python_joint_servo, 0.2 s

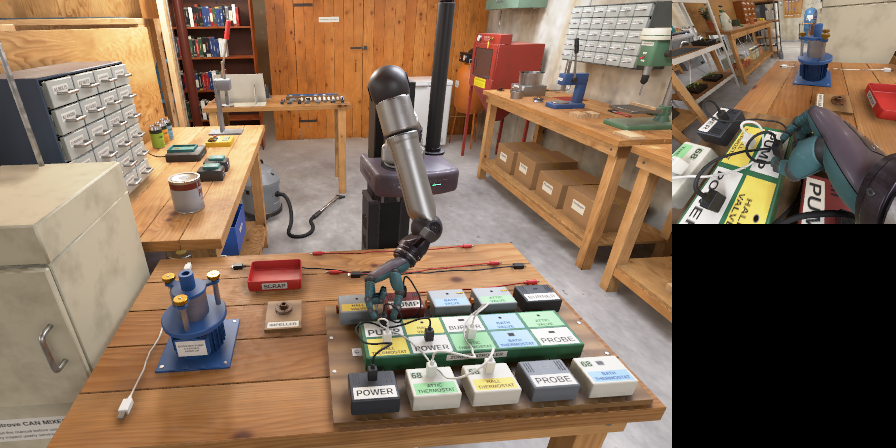R joints 27 58 22 104 57 -57 20, 595 -206 78, 64 -13 -76, -13 -99 6, 17, tips 15 24 124, 15 68 125, 6 43 74, -10 41 65, -22 40 59. Torso joints 773. Base. Camera 1284 -422 670, -88 14 -45, 16 99 -1
arm.servo_j([0.476, 1.018, 0.382, 1.821, 1.003, -1.001, 0.353])
arm.gripper.move(0.017)
arm.move_thumb(0.015, 0.024, 0.124)
arm.move_index(0.015, 0.068, 0.125)
arm.move_middle(0.006, 0.043, 0.074)
arm.move_ring(-0.010, 0.041, 0.065)
arm.move_little(-0.022, 0.040, 0.059)
torso.move(0.773)
base.move(0.000, 0.000, 0.000)

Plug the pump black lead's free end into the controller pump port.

arm.servo_j([0.496, 0.882, 0.425, 1.913, 1.140, -0.975, 0.284])
arm.gripper.move(0.015)
arm.move_thumb(0.015, 0.026, 0.124)
arm.move_ring(-0.010, 0.040, 0.065)
arm.move_little(-0.021, 0.039, 0.060)
